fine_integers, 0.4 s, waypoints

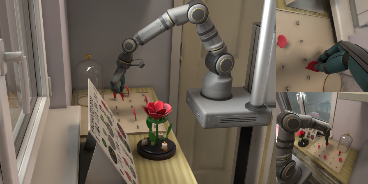R 506 -27 125, -18 -31 -93, 83 47 -32, 0, tips 13 34 104, 18 44 106, 3 45 105. Base. Camera 626 1455 711, -13 -92 -37, -99 13 1
50585,-2657,12492,-15112,-26853,5702,0,1314,3438,10444,1819,4403,10567,333,4544,10480,0,0,0

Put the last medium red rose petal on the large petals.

46541,4936,16492,-6437,-31464,5335,49,1537,4544,10038,1670,3531,10200,352,4163,10295,-5,-7,-3
